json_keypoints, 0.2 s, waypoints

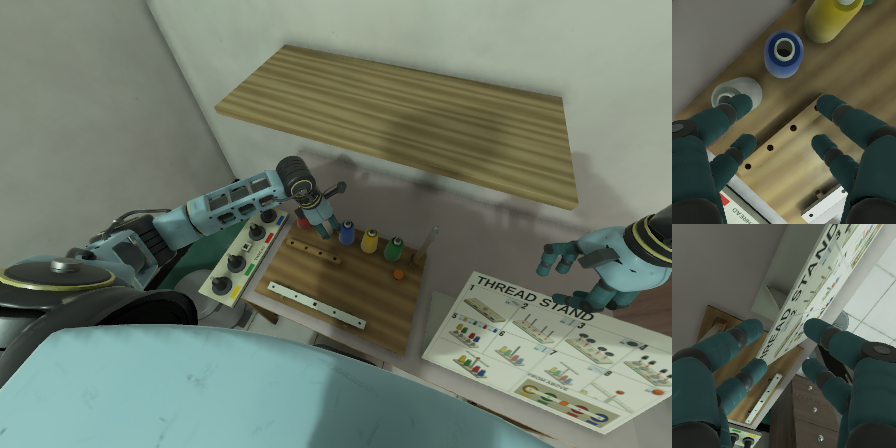R 360 -300 335, 0 0 -100, -91 -41 1, 29, tips 19 -23 131, 19 23 131, -19 23 131, -19 -23 131. L 456 156 149, 17 -22 -96, -72 -70 3, 48, tips 19 32 131, 19 -32 131, -19 -31 131, -19 32 131. Base. Head 18 58. Camera 119 21 730, 50 16 -85, 31 -95 0
{"right": {"points": [360.9, -299.8, 454.6, 382.9, -290.2, 334.5, 337.8, -310.5, 334.8], "thumb": [18.6, -23.1, 131.1], "index": [18.6, 22.5, 130.8], "middle": [-18.6, 23.0, 131.1], "ring": [-18.6, -22.6, 130.9]}, "left": {"points": [435.4, 182.6, 264.4, 431.8, 132.5, 150.3, 480.3, 179.5, 148.2], "thumb": [18.8, 32.1, 131.1], "index": [18.6, -31.6, 131.1], "middle": [-18.6, -31.4, 131.4], "ring": [-18.6, 31.7, 131.5]}, "base": [0.0, 0.0, 0.000], "head": [0.313, 1.011]}

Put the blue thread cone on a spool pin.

{"right": {"points": [361.3, -300.5, 454.3, 383.3, -290.6, 334.1, 337.9, -311.1, 334.5], "thumb": [18.6, -22.9, 131.0], "index": [18.6, 22.9, 130.9], "middle": [-18.6, 23.0, 130.7], "ring": [-18.6, -22.3, 130.7]}, "left": {"points": [474.7, 150.6, 256.3, 468.3, 94.7, 145.0, 526.0, 130.1, 144.5], "thumb": [18.8, 32.3, 131.1], "index": [18.6, -31.5, 131.2], "middle": [-18.6, -31.1, 131.5], "ring": [-18.6, 31.5, 131.5]}, "base": [-0.1, -0.1, 0.000], "head": [0.310, 1.011]}
